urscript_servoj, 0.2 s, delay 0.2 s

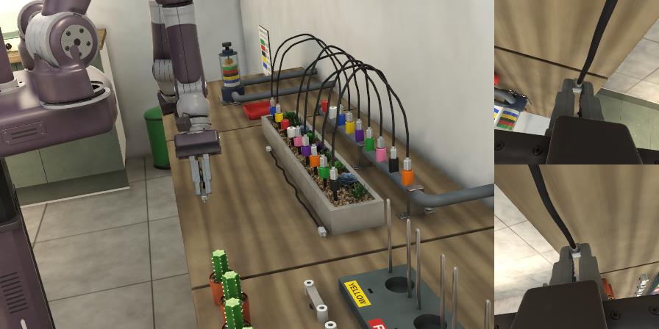R joints -20 28 61 91 -49 28 1, 277 -195 73, -17 -43 -89, 93 -37 1, 11. L joints -4 43 40 103 -116 38 20, 391 289 82, 23 53 -81, -96 24 -12, 11. Torso joints 831. Base. Camera -53 -1322 589, 34 86 -37, 91 -40 -12
servoj([-0.3427, 0.4867, 1.0667, 1.5878, -0.8633, 0.4827, 0.0183]) # right
rq_move(226) # right
servoj([-0.0678, 0.7426, 0.6985, 1.7954, -2.0310, 0.6592, 0.3554]) # left
rq_move(226) # left
set_torso([0.831])
set_base([0.000, 0.000, 0.0000])

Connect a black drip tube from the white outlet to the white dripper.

servoj([-0.1825, 0.3017, 0.9725, 1.8177, -0.7618, 0.2426, -0.1357]) # right
rq_move(255) # right
servoj([0.1044, 0.4836, 0.7318, 1.9123, -2.2609, 0.4735, 0.4490]) # left
rq_move(255) # left
